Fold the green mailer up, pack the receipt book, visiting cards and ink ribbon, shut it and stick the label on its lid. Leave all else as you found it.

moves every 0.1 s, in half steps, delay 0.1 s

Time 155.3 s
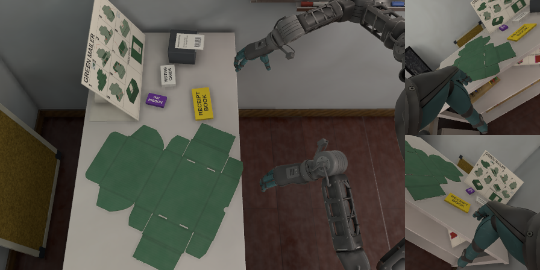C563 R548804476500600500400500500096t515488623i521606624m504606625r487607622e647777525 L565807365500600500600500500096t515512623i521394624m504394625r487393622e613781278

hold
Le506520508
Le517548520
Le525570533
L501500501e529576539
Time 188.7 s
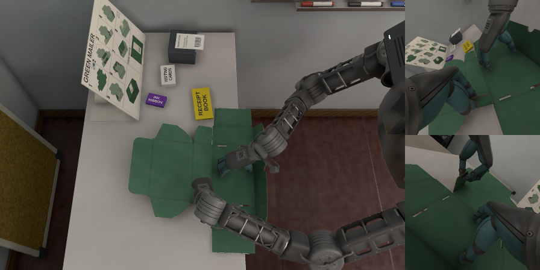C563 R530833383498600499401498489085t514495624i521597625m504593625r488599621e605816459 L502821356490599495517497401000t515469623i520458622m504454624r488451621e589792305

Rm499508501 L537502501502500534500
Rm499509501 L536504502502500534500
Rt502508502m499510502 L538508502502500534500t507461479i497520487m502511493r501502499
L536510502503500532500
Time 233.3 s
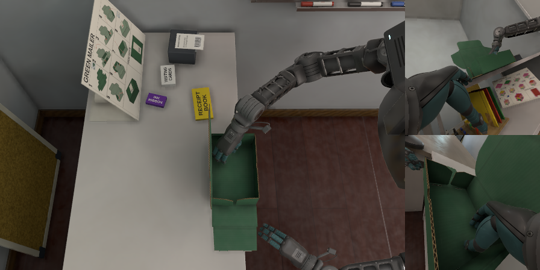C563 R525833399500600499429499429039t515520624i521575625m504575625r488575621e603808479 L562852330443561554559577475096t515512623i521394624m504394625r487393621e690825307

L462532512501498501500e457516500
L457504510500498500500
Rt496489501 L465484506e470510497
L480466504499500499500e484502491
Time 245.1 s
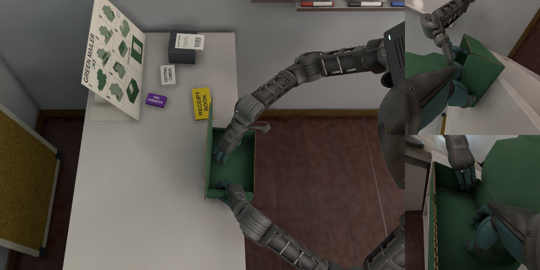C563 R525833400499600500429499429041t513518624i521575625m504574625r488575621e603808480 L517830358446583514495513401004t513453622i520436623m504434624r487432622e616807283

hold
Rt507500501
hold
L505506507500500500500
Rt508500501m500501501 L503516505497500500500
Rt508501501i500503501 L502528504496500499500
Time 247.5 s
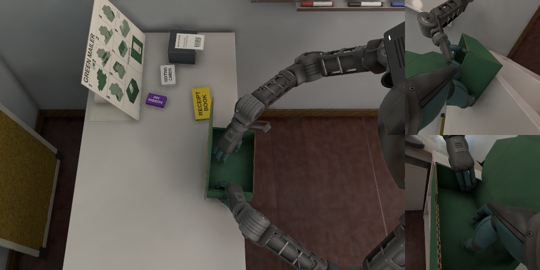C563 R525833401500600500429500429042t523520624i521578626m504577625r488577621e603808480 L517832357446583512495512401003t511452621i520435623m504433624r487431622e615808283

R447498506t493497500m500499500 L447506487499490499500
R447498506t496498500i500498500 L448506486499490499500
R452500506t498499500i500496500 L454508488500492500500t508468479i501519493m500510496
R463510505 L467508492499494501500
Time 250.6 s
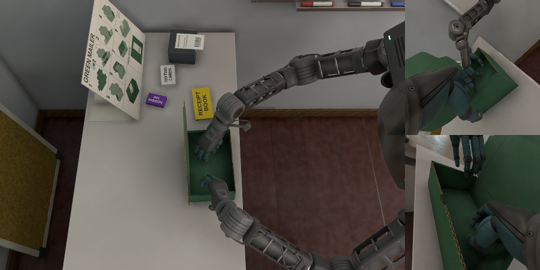C563 R508833401498600497429497429025t516532622i521573624m504572624r488577621e596804473 L507814355462591516508521403060t515491624i521415626m504416625r487415622e603800289

Rt498482502i500504501m500506501 L499492462525474493500
Rt498481502i500504501 L496500459524470494500
Rt498482502i500505501 L495504458524470494500
Rt498482502m499503501 L495502461524470494500
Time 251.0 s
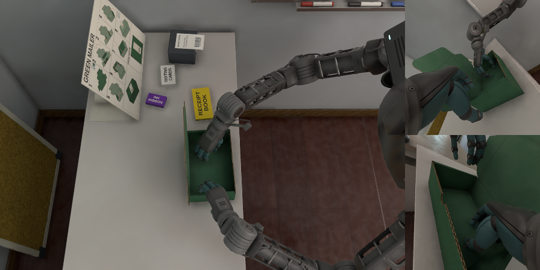C563 R509833402499600498429498429037t516524623i521575625m504577625r488577621e596804473 L507810349465590526525536410060t515491624i521415626m504416625r487415622e608802285

Rt498483501 L495504461522470496500
Ri500505501m500501501 L495502461522470496500
Rt499487500m500500501 L495504461522472496500
L492504461524472497500
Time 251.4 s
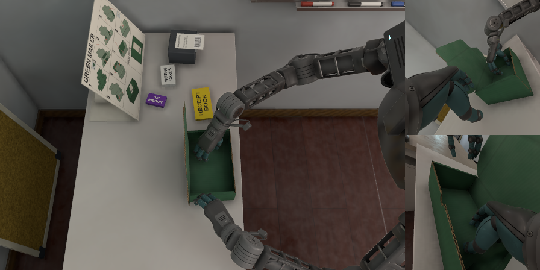C563 R509833402499600499429499429047t515515624i521576626m504579625r488577621e596803473 L505810341461586533544549424060t515491624i521415626m504416625r487415622e615806282

Rt499493500i500505500m500499500 L488504462525472499500
L480504471524476500500
Rt499498501m500498500 L469506483520482505500
Rt500500501m500497500 L456508495518488510500
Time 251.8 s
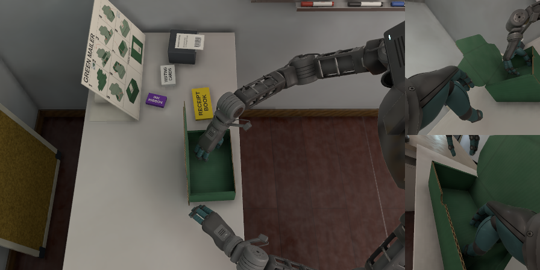C563 R509833402499600498429498429053t514509624i521576626m504579625r488577621e596804473 L502810333456580540557559443060t515491624i521415626m504416625r487415622e620810282

Rt500502501 L447510506515492516500
Rt500504500m500497500 L455510511512496513500
R510532506t500505500 L478508507506498508500
Rt500506500i499502500
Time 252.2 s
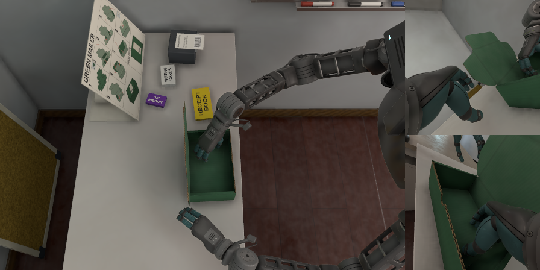C563 R509833402500600499429499429053t515510625i521578626m504577625r488577621e596803473 L491811334447572545555570454060t515491624i521415626m504416625r487415622e616813290

Rt500507500i499501500m500498500
Rt500509500i499500500
Rt500510500
Rt500511500i499499500
Rt501512499 L503500500
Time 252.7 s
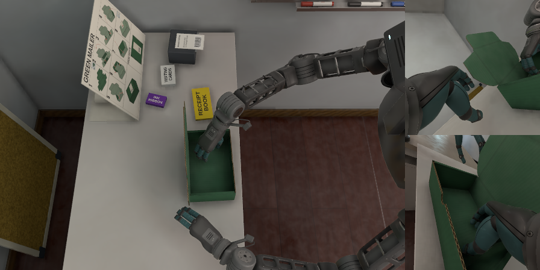C563 R509833402500600499430499429051t514512625i521579625m504576625r488577621e596803473 L490812334446570546554571455060t515491624i521415626m504416625r487415622e615813291

Rt501512499i500497500 L501500499
Rt501511499m501500501
Rt501510499
Rt501509499i499496500 L504502498
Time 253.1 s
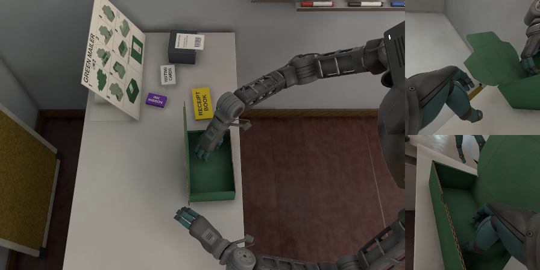C563 R509833402500600499430499429044t515517624i521579625m504575625r488577621e596803473 L490811334446570546554571455060t515491624i521415626m504416625r487415622e615813291

Ri499496500
Rt501506500i499496500m500501501 L506502503
Ri499496500m500502500 L509502516501502501500
Rt501503501i499496500 L517504532504504504500
Rt500501501i499495500m500503501 L534504531
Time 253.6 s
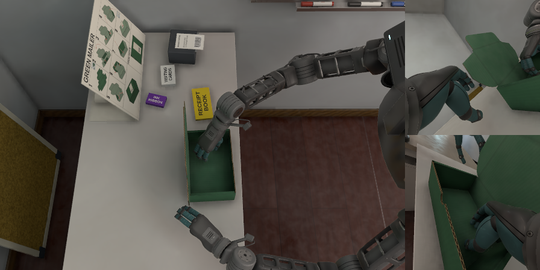C563 R509833402499600499430499429038t515523624i521578625m504575625r488577621e596804473 L491811336445570546553572455060t515491624i521415626m504416625r487415622e615813291

Rt500499501 L552500523
Rt500498500i500496500m500501500 L561492522497498497500
Rt500497500 L558484531e536500468
Rt500497500 L550478540497498497500
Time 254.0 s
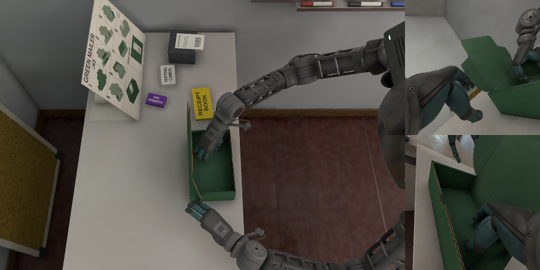C563 R509833402499600499429499429039t515522624i520576626m504576625r488577621e596803473 L500810340445569547553572455059t515491624i520417626m504416625r487415622e622816290

Rt500496501m499501500 L544480547497496497500
Rt500496501 L534482555497494497500i501498500
Rt500495501 L525486560497494497500
Rt500494501i501498499 L513490563497492497500
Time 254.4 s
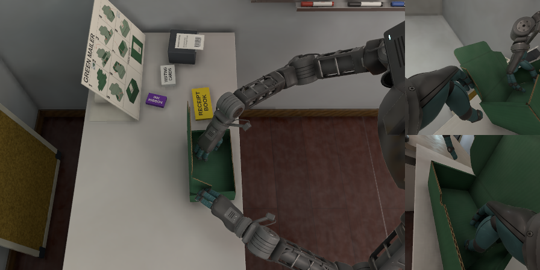C563 R508833402499600499429498429040t515521624i521575626m504577625r488577621e596803473 L507806349445571544556570456059t515491624i520417626m504416625r487415622e626817287

Rt500493501m500499500 L502494564498488496500i502497500
L492498563500486497500
Rt500492501i500502500m501499500 L482500559499488499500i502496499
Rt500491501i500503501 L472504555497488497500
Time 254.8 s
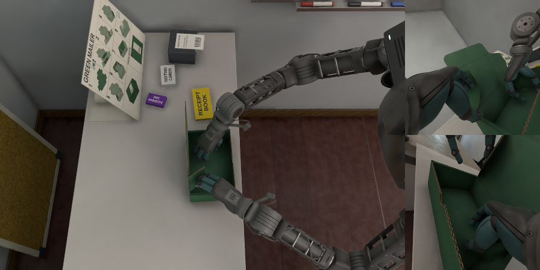C563 R508833402500600499429499429039t515521624i521573625m503577625r488577621e596803473 L506805361443573539560569460060t515491624i522417625m504416625r487415622e624821296

Rt500490501 L468504551497488497500
Rt500489501 L469504544500490497500i500498500
L475506534499492499500i499501501m500498500
Rt499488501i499503500 L484506518i499502501m500499500
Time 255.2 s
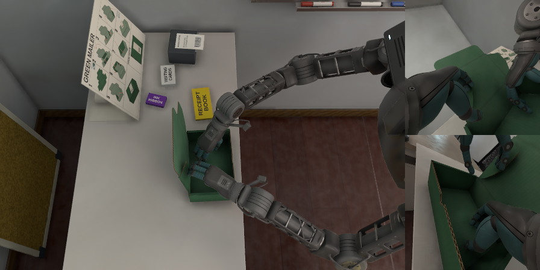C563 R508833402499600499429499429039t515521624i521574625m504576625r488577621e596803473 L499805370442574534564567464061t515491624i522413625m504416625r487418622e618823310

Rt499487501 L495504509r500497500
Rt499486501 Lr500496500
Ri500503501m500500501 Li499501500
Rt500485501 Lr500495500
Rt500484501i500504501 Lr500494500
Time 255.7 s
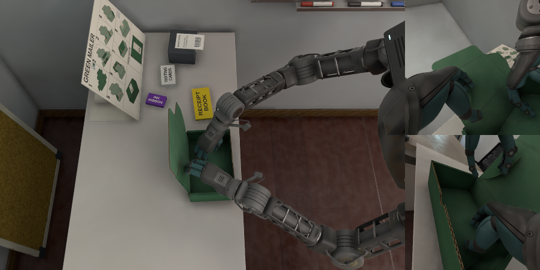C563 R508833402500600499429499429039t515521624i521575625m504576625r488577621e596803473 L497805372441574532565567464061t515491624i521415626m504415625r487418621e616822313

hold
Rm499500500 L501504501r500494500
hold
Rt500494500i501503500 Lr500495501
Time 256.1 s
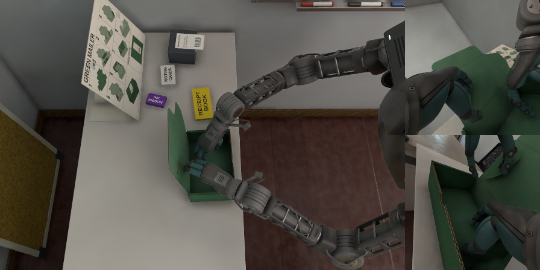C563 R508833402499600499429499429049t515512625i520576626m504576625r488577621e596803473 L497805372441574532565567464060t515491624i521416626m504415625r488416621e616822313

Rt500496500
Rt500499500i501503500
Rt499501501 L501502501
Rt499503501
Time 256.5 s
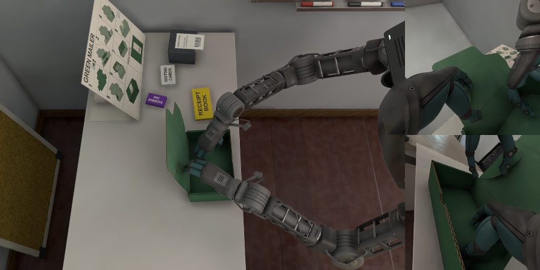C563 R509833402499600499429499429052t515509624i521577625m504576625r488577621e596803473 L497806372441574532565567464060t515491624i521416626m504415625r488414622e616822313

Rt499504501
Rt499505500
Rt499506500i500501501m501500501 Lr499497500
Rt499508500
Rt499509499
